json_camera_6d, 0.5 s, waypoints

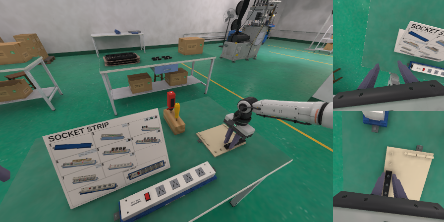R 343 180 672, 0 79 61, -39 -56 73, 27. L -398 160 255, 0 79 61, 72 -43 55, 67. Base. Camera 1391, 0 -79 -61
{"right": {"position": [0.343, 0.180, 0.672], "rotation": [-0.921, 0.240, -0.307, -0.390, -0.561, 0.730], "gripper": 0.027}, "left": {"position": [-0.398, 0.160, 0.255], "rotation": [-0.699, -0.439, 0.565, 0.715, -0.427, 0.553], "gripper": 0.067}, "base": [0.000, 0.000, 0.000]}

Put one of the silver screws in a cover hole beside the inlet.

{"right": {"position": [0.343, 0.181, 0.673], "rotation": [-0.920, 0.243, -0.307, -0.391, -0.565, 0.726], "gripper": 0.000}, "left": {"position": [-0.398, 0.161, 0.254], "rotation": [-0.692, -0.443, 0.570, 0.722, -0.424, 0.547], "gripper": 0.067}, "base": [0.000, 0.000, 0.000]}
